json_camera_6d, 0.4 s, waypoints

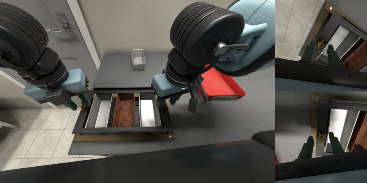R 95 39 308, 0 60 80, -95 25 -19, 40. L -189 43 305, 0 59 80, 95 -25 18, 34. Base. Head -6 53. Camera 363, 0 -60 -80
{"right": {"position": [0.095, 0.039, 0.308], "rotation": [0.313, 0.759, -0.570, -0.950, 0.248, -0.191], "gripper": 0.040}, "left": {"position": [-0.189, 0.043, 0.305], "rotation": [-0.306, -0.765, 0.567, 0.952, -0.247, 0.181], "gripper": 0.034}, "base": [0.000, 0.000, 0.000], "head": [-0.106, 0.929]}

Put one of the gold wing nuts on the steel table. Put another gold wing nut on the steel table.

{"right": {"position": [0.095, 0.039, 0.308], "rotation": [0.238, 0.776, -0.584, -0.971, 0.188, -0.146], "gripper": 0.046}, "left": {"position": [-0.189, 0.042, 0.305], "rotation": [-0.232, -0.782, 0.579, 0.973, -0.187, 0.137], "gripper": 0.045}, "base": [0.000, 0.000, 0.000], "head": [-0.104, 0.929]}
